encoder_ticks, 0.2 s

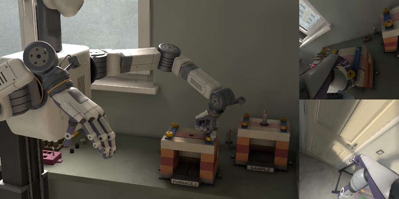R joints 101 89 -67 125 -92 88 -145, 420 -381 491, 0 0 -100, 100 0 0, 96, tips 15 -12 123, 21 106 124, 4 106 125, -13 107 122, -28 104 102. L joints 88 61 -108 90 80 -107 166, 459 467 208, 0 0 -100, 73 -68 0, 29, tips 16 -25 124, 24 -69 126, 7 -69 126, -10 -40 66, -21 -40 59. Torso joints 820. Base. Camera 929 -1181 896, -39 87 -30, 91 41 0
3199,3063,1287,3466,1003,3049,403,96,15,-12,123,21,106,124,4,106,125,-13,107,122,-28,104,102,3050,2742,825,3068,2962,832,3939,29,16,-25,124,24,-69,126,7,-69,126,-10,-40,66,-21,-40,59,820,0,0,2048

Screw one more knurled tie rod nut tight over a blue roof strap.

3199,3063,1287,3466,1003,3049,404,96,15,-12,123,21,106,124,4,106,125,-13,107,122,-28,104,102,3049,2741,825,3066,2961,834,3937,29,16,-25,124,24,-69,126,7,-69,126,-10,-41,65,-21,-39,59,820,0,0,2048
